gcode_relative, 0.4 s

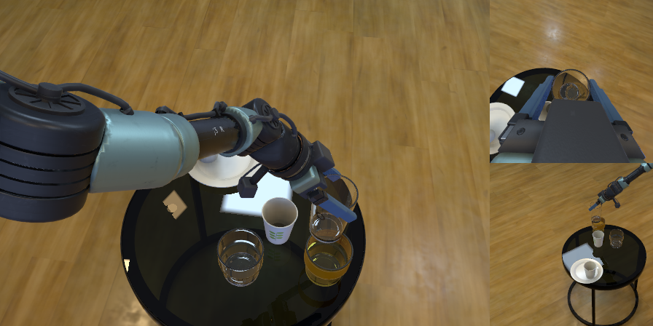R 598 -250 709, 55 -27 -79, -44 -90 0, 71. Camera 228 -499 1336, 36 50 -79, 81 -59 -1

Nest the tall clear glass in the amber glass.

G91 G1 X-9.9 Y-22.9 Z-7.3 A-0.2 B-0.3 C-0.9 S66.5
